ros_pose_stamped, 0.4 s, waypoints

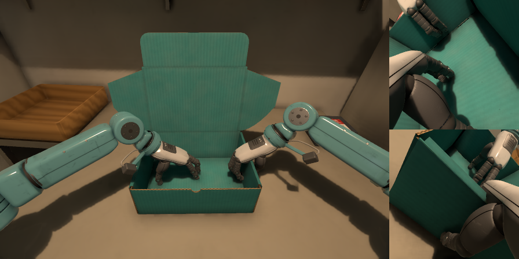R 536 -145 32, 1 1 -100, 2 100 1, 5, tips 15 35 122, 21 54 123, 4 56 122. L 540 52 16, 1 -1 -100, -22 97 -1, 95, tips 16 4 123, 22 -106 124, 4 -107 125. Base. Head 0 36. Camera 178 0 453, 82 0 -58, 0 -100 0
right_pose: {position: {x: 0.5355, y: -0.1448, z: 0.0315}, orientation: {x: 0.011, y: 1.000, z: 0.005, w: 0.004}}
right_gripper: {position: 0.0053}
right_thumb: {thumb_x: 0.0151, thumb_y: 0.0349, thumb_z: 0.1224}
right_index: {index_x: 0.0208, index_y: 0.0542, index_z: 0.1230}
right_middle: {middle_x: 0.0044, middle_y: 0.0561, middle_z: 0.1225}
left_pose: {position: {x: 0.5397, y: 0.0516, z: 0.0157}, orientation: {x: -0.113, y: 0.994, z: -0.004, w: 0.007}}
left_gripper: {position: 0.0952}
left_thumb: {thumb_x: 0.0156, thumb_y: 0.0037, thumb_z: 0.1233}
left_index: {index_x: 0.0215, index_y: -0.1061, index_z: 0.1241}
left_middle: {middle_x: 0.0037, middle_y: -0.1070, middle_z: 0.1247}
base: {forward: 0.0000, left: 0.0000, turn_left: 0.000}
head: {pan: -0.001, tilt: 0.622}

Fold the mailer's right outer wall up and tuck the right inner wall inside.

right_pose: {position: {x: 0.5364, y: -0.1477, z: 0.0081}, orientation: {x: 0.015, y: 1.000, z: -0.001, w: 0.000}}
right_gripper: {position: 0.0004}
right_thumb: {thumb_x: 0.0161, thumb_y: 0.0423, thumb_z: 0.1205}
right_index: {index_x: 0.0207, index_y: 0.0487, index_z: 0.1220}
right_middle: {middle_x: 0.0042, middle_y: 0.0541, middle_z: 0.1232}
left_pose: {position: {x: 0.5377, y: 0.0545, z: -0.0043}, orientation: {x: -0.112, y: 0.994, z: 0.003, w: -0.004}}
left_gripper: {position: 0.0951}
left_thumb: {thumb_x: 0.0189, thumb_y: 0.0071, thumb_z: 0.1230}
left_index: {index_x: 0.0214, index_y: -0.1053, index_z: 0.1239}
left_middle: {middle_x: 0.0042, middle_y: -0.1112, middle_z: 0.1251}
base: {forward: -0.0002, left: -0.0001, turn_left: -0.001}
head: {pan: -0.001, tilt: 0.624}
